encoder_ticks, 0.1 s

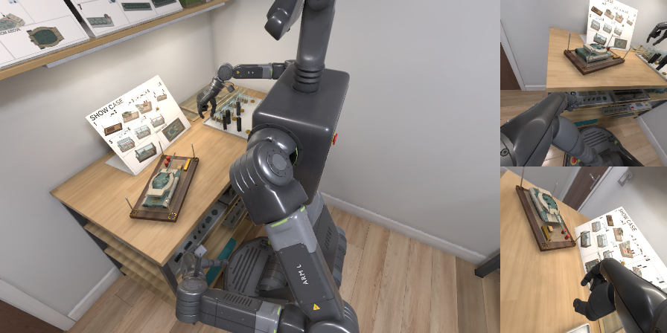R joints 43 63 -49 94 -94 54 147, 484 -321 145, 7 -3 -100, 65 76 2, 15, tips 15 26 124, 15 69 125, 7 43 74, -10 40 66, -21 39 59. L joints -50 26 27 123 86 -63 -6, 153 258 55, -21 -72 -66, -97 9 21, 96, tips 15 12 123, 21 -106 124, 4 -106 125, -13 -107 122, -28 -104 102. Torso joints 395. Base. Camera -102 544 804, 28 -66 -70, -92 -39 1
2542,2766,1494,3119,984,2660,3726,15,15,26,124,15,69,125,7,43,74,-10,40,66,-21,39,59,1475,2347,2355,3445,3031,1328,1980,96,15,12,123,21,-106,124,4,-106,125,-13,-107,122,-28,-104,102,395,0,0,2048

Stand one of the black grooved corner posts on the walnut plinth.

2497,2840,1516,3117,1020,2625,3761,16,15,25,124,15,69,126,6,43,75,-10,41,66,-21,39,59,1475,2347,2355,3445,3031,1328,1980,96,15,12,123,21,-106,124,4,-106,125,-13,-107,122,-28,-104,102,395,0,0,2048
